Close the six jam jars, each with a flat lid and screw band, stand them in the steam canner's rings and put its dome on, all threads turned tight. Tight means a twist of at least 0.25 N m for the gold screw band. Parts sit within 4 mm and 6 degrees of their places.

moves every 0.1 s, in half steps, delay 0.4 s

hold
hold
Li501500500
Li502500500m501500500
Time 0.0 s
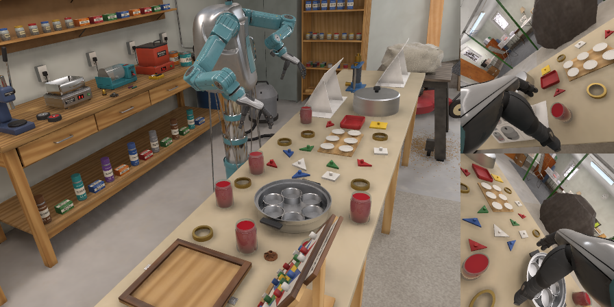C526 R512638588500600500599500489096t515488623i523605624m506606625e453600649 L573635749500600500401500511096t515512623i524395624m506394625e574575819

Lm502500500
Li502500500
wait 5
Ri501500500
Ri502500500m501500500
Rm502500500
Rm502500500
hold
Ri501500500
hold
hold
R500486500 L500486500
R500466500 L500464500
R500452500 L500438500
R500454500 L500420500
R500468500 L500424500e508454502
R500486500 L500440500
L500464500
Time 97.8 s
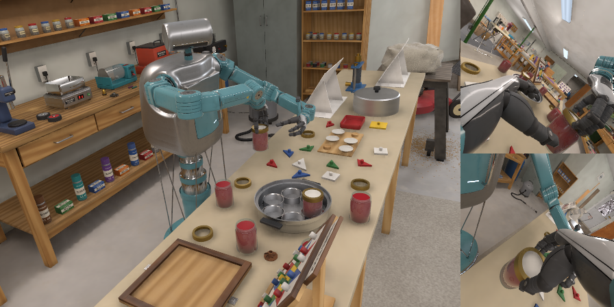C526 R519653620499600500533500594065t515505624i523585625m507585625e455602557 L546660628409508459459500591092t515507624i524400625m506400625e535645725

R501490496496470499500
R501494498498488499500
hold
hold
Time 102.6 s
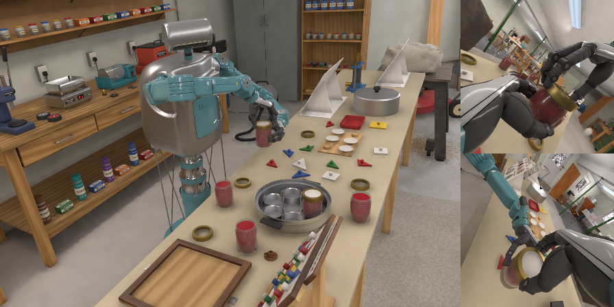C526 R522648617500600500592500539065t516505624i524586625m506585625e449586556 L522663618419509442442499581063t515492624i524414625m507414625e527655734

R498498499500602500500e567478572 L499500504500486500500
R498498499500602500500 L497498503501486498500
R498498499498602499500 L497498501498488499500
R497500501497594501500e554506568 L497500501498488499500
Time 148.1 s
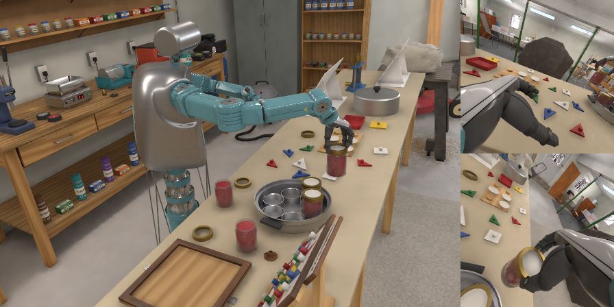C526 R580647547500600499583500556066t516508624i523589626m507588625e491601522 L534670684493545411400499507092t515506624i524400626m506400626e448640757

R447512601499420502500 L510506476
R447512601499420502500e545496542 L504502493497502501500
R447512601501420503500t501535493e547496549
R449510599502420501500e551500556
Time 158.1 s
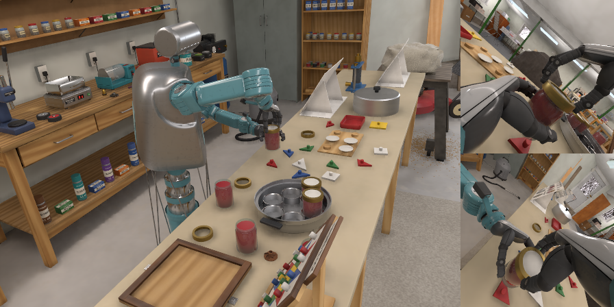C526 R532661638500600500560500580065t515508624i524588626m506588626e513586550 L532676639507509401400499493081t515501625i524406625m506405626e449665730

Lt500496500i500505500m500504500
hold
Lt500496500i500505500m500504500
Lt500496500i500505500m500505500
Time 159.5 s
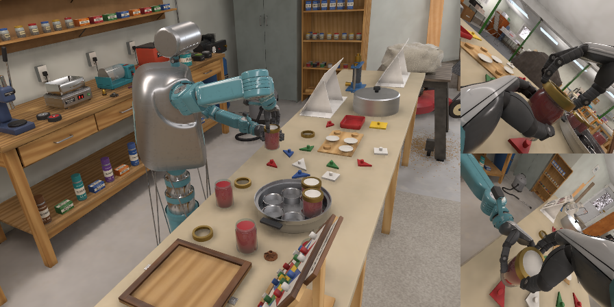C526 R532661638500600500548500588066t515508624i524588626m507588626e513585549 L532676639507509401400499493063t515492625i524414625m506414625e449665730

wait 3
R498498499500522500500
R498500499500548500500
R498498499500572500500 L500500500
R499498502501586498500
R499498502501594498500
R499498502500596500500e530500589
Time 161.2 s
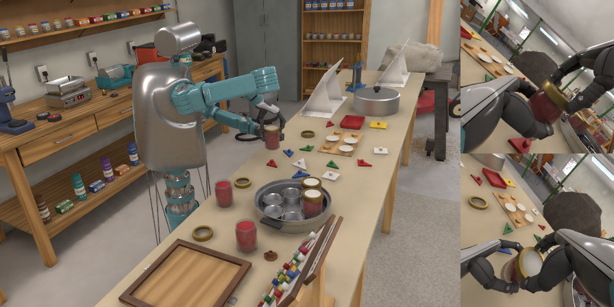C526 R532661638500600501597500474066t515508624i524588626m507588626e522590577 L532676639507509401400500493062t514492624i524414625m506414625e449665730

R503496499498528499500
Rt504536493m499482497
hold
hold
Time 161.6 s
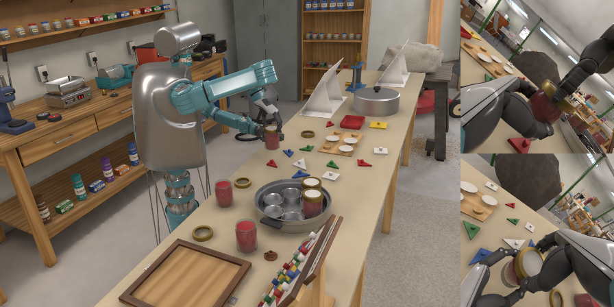C526 R531662638501600500562500422066t515508624i524588626m507588626e522587592 L532676639507509401400500493062t514492624i524414625m507414625e449665730

Lt503473497i499514499m499514498
Lt501491500i499505500m500505500
Lt500501500i500499500m500499500
Lt500501500m500499500
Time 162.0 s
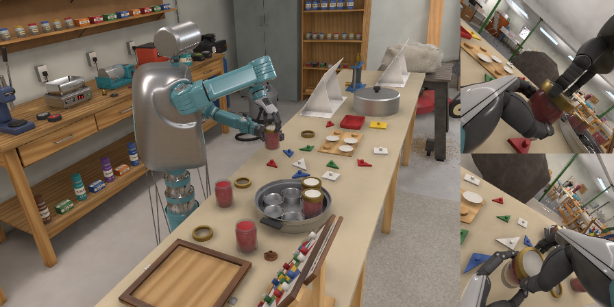C526 R532661638501600500552500415066t516507624i524588626m507588626e521586594 L532676639507509401400500493063t515492624i524414625m507414625e449665730

Lt500501500i500498500m500498500
R498498499 Lt500502500i500498500m500498500
Lt500506500i500495500m500495500
Lt500508500i500491500m500491500
Lt500506500i500494500m500494500
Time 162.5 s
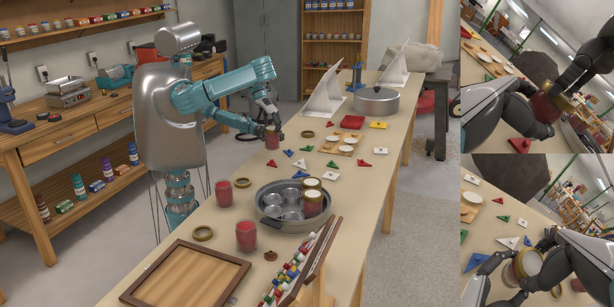C526 R532662638501600500552500415066t516507624i524588626m506588626e521586595 L532676639507509401400499493067t515494624i524412625m507412625e449665730

Lt500502500i499498500m500498500
R500496500500496500500t501536493m500483497
R500496500500474500500e497486489
R500496500500448500500 Li500501500
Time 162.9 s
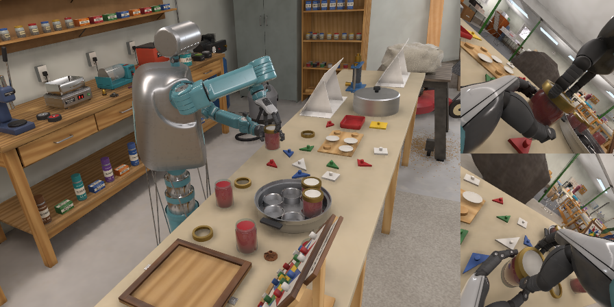C526 R532662638501600500552499415066t517508624i524588626m506588626e521586595 L532676639507509401400499493077t515499624i524407626m507407626e449665730

R501496498500422500500
R501496498502406501500e495474437
R501498498502396501500
R501498498500394500500e490486413
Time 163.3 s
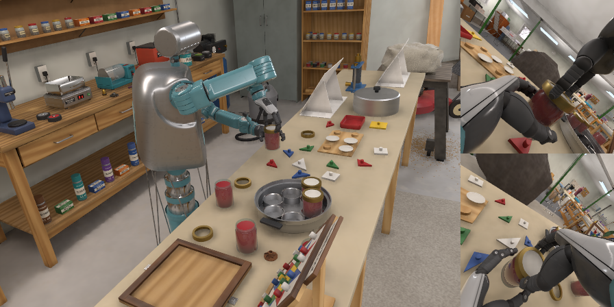C526 R532662638501600499563499422066t516508624i524588626m506588626e521584592 L532676639507509401400499493081t515501624i524405625m507405626e449665730

R501496498500394500500
R500496500500398500500e481498402
R500496500502416501500
R502496501502440501500e486524432
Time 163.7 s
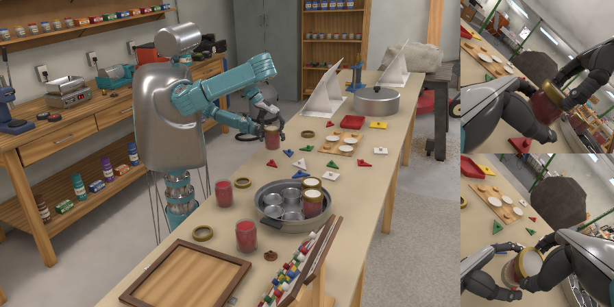C526 R532662638500600500598500479066t516508624i524588626m506588626e520580577 L532676639507509401400499493081t515501624i524406625m507405626e449665730

R502496501503468499500
hold
R500496500500498500500
Lt500498500i500502500m500502500
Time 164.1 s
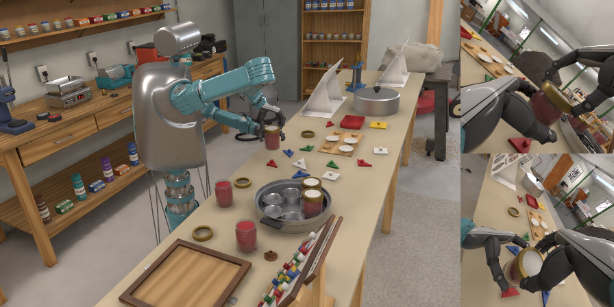C526 R532662638500600500592500539066t516508624i524588626m506588626e517580563 L532676639507509401400499493081t515501624i524406625m507405626e449665730

Lt500495500i500505500m500505500
hold
Lt500496500i500505500m500505500
Rt500536493 Lt500496500i500505500m500505500
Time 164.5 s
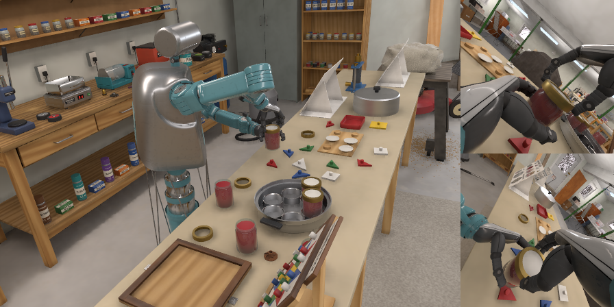C526 R532661638501600500585499553066t516508624i524588626m506588626e516583558 L532676639507509401400499493081t515501624i524406625m507405626e449665730

Lt500496500i500505500m500505500
Lt500496500i500499500m500505500
Lt500501500i501500500m500500499
Lt501488500i500506500m500506499
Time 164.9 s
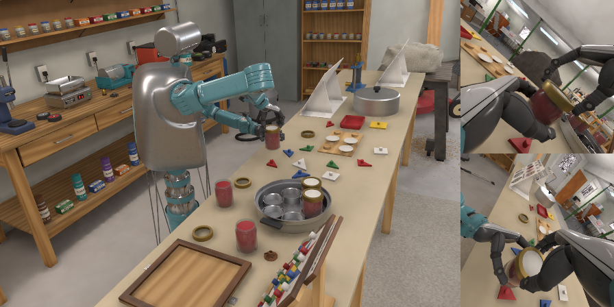C526 R532661638501600500585499552066t516508624i524588626m506588626e516583558 L532676639507509401400499493071t515497624i524411625m507410626e449665730

Lt501474498i499514500m500512498
Lt502464494i498518499m499518497
Lt502466494
Lt502466493i499519498m499519496
hold
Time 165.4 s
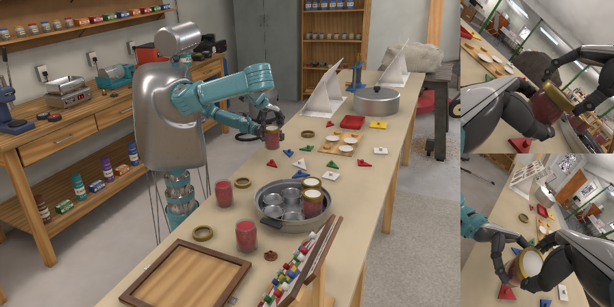C526 R532661638500600500585500552065t514508624i524588626m506588626e516583558 L532676639507509401400499493066t515494625i524412625m506413625e449665730

hold
Lt502466494
R500498500500512500500
R500498500500532500500t503536494
R500498500500546500500
R499498502500546500500
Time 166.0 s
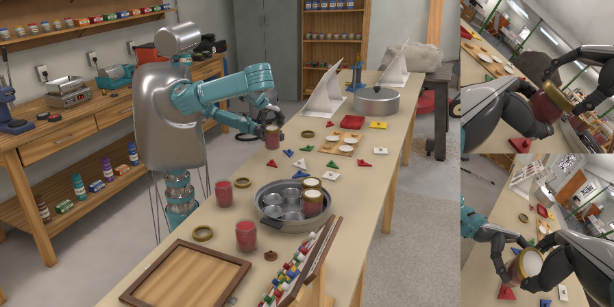C526 R532661638500600500585500552065t514508624i524588626m506588626e516583558 L532676639507509401400499493063t515492624i524414625m506414625e449665730

R500498500500538500500e508492540
R500498500501530498500
R500498500499524497500
R500498500498522499500
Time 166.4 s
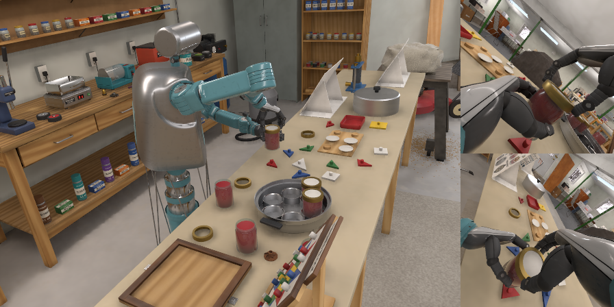C526 R532662638500600500595500531066t514507624i524588626m507588626e518583562 L532676639507509401400499493063t515492624i524414625m506414625e449665730

R500498500500522500500
R500498500500522500500
R498498499500522500500t504537493
R499498502500522500500
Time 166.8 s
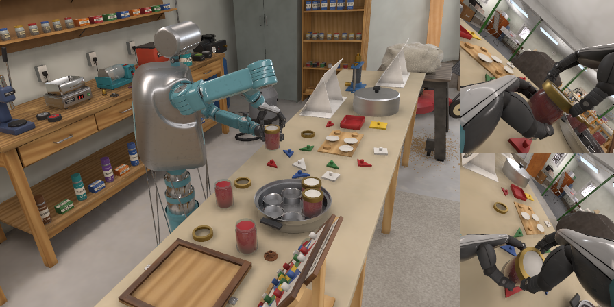C526 R532662638501600500599499510066t514507624i524588626m507588626e519583569 L532676639507509401400499493063t514492624i524414625m506414625e449665730

R500498500498522499500
R500498500498522499500
R500498500500522500500t506537493
R500498500501522498500
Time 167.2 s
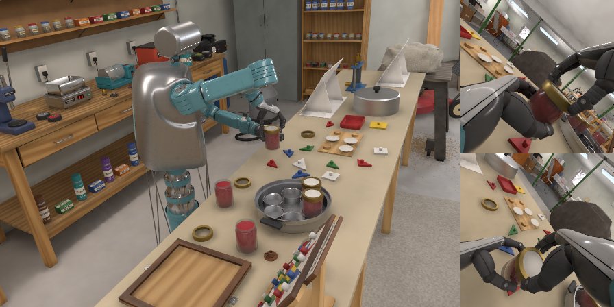C526 R532662638500600501600500495066t514507624i524588626m507588626e520583573 L532676639507509401400499493063t514492624i524414625m506414625e449665730

R500498500501520498500t509536493
R500498500500500500500 L500500500500500500500
R500496500500492500500
Rt510537493i496482498
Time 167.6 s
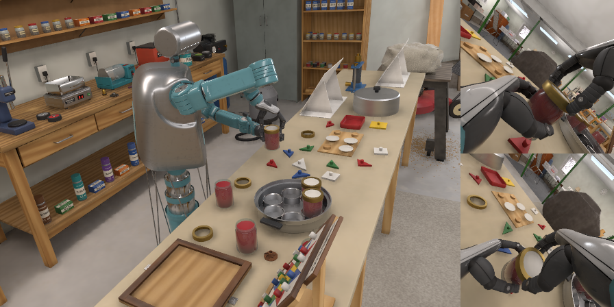C526 R532662638500600500598500480065t511508624i524588626m507588626e521584577 L532676639506509401400499494062t514492624i524414625m506414625e449665730

hold
hold
R500498500
Lt504466494i498518498m500518497 B500501496
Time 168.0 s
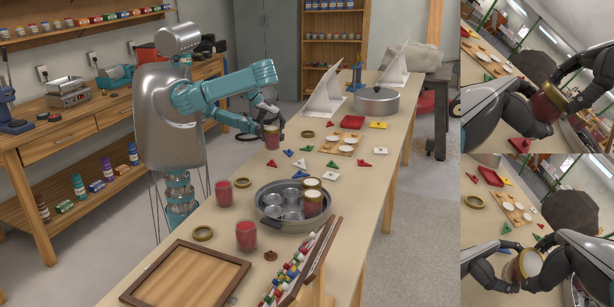C526 R532662638500600501598500479065t513507624i524588626m507588626e521584578 L532676639505509401400499495062t514492624i524414625m506414625e449665730

B500504487
Rt509537493 B501507476
R500498500500504500500 B501510465
B501513455
B501515446
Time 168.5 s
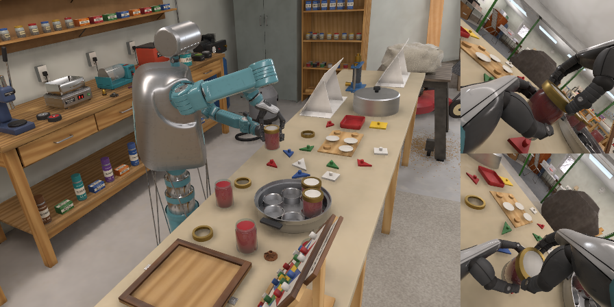C526 R532662638500600501598500479066t513507624i523588625m507588626e521584577 L532676639505509401400499495062t514492624i524414625m506414625e449665730

B502517438
B503519431
B503521427
Rt510537493 B503521424
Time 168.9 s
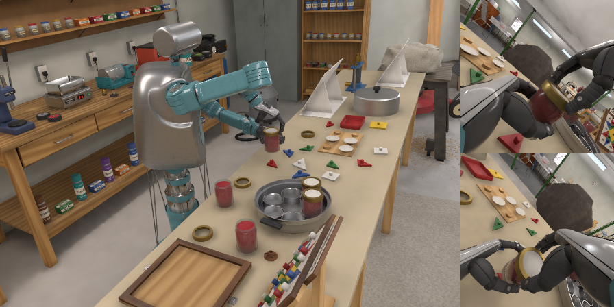C526 R530662629500600501594500467066t514507624i523588625m507588626e510584569 L530676629492509401400499508062t514491624i523414625m506414625e461665730

B503521423
B502521424
B502521426
B502520430
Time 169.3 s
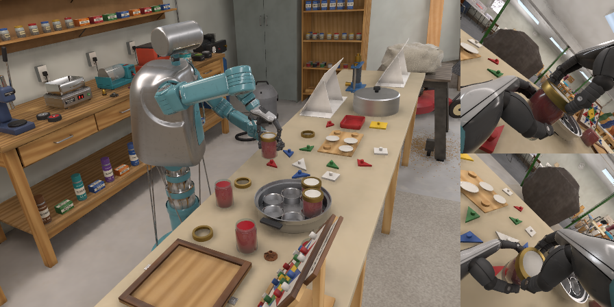C526 R525662613500600501585500448066t514507624i523588625m507588626e492584558 L525676614471509405404499529062t514492624i523414625m506414625e480665726

B503518436
B502516443
B501513451
B501511461
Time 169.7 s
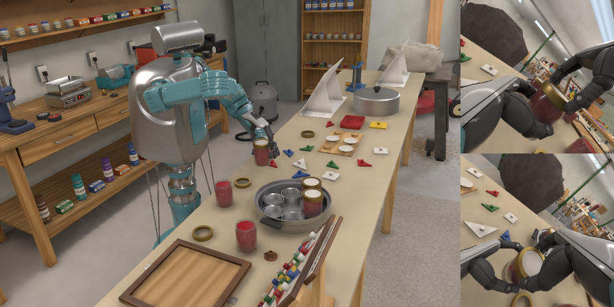C526 R516662599501600501573500431066t516507624i523588625m507588626e476584553 L517676600453509412412499548062t514492624i523414625m506414625e493665720

R500496500 Lt505466494 B501508472
Rt506537493i498482499m499483497 B501505483
hold
hold
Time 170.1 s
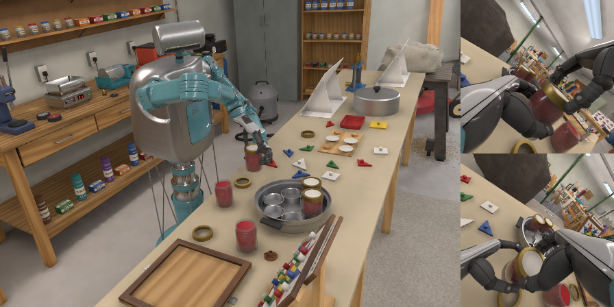C526 R507662589501600500559500420066t516507624i523588625m507588626e459585551 L508676590438509422422499562062t514492624i523414625m506414625e506665712

R500496500500502500500 L500500500500500500500t504468495m500517497 B500500500
Lt502484499i499508500m500508499
R500498500 Lt499500500i500499500m500499500
Lt500501500
